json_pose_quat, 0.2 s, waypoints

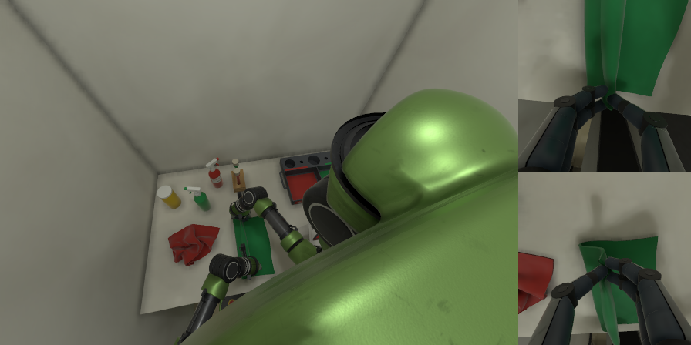R 380 -168 886, 0 0 -100, -48 -88 0, 0, tips 0 -4 145, 12 9 146, -12 8 146. L 176 -60 886, 0 1 -100, -46 -89 -1, 0, tips 0 13 144, 12 -3 146, -12 -3 146. Base. Head -38 57. Camera 86 -44 1781, 42 -33 -84, -62 -78 0
{"right": {"position": [0.380, -0.168, 0.886], "rotation": [0.002, -0.969, 0.248, -0.001], "gripper": 0.000, "thumb": [0.000, -0.004, 0.145], "index": [0.012, 0.009, 0.146], "middle": [-0.012, 0.008, 0.146]}, "left": {"position": [0.176, -0.060, 0.886], "rotation": [0.007, -0.971, 0.239, 0.000], "gripper": 0.000, "thumb": [0.000, 0.013, 0.144], "index": [0.012, -0.003, 0.146], "middle": [-0.012, -0.003, 0.146]}, "base": [0.000, 0.000, 0.000], "head": [-0.669, 1.001]}

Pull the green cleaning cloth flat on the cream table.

{"right": {"position": [0.366, -0.193, 0.855], "rotation": [0.000, -0.969, 0.248, -0.003], "thumb": [0.000, 0.027, 0.123], "index": [0.012, -0.016, 0.133], "middle": [-0.012, -0.017, 0.133]}, "left": {"position": [0.162, -0.085, 0.856], "rotation": [0.002, -0.972, 0.235, 0.002], "thumb": [0.000, -0.018, 0.126], "index": [0.012, 0.021, 0.132], "middle": [-0.012, 0.021, 0.132]}}
